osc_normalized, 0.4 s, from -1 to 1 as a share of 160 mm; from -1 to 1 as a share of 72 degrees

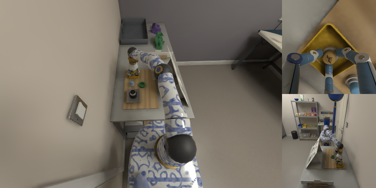R 701 227 37, 17 7 -98, -94 -28 -18, 32, tips 0 -24 146, 22 12 146, -21 12 146. Base. Head 0 57. Camera 10 151 754, 54 0 -84, 0 -100 0

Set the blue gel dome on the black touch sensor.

[0.000, 0.001, 0.097, 0.000, 0.000, 0.000, 0.49, 0.000, -0.009, 0.000, 0.007, 0.006, 0.000, -0.004, 0.007, 0.000, 0.000, 0.000, 0.000, 0.000, 0.000]
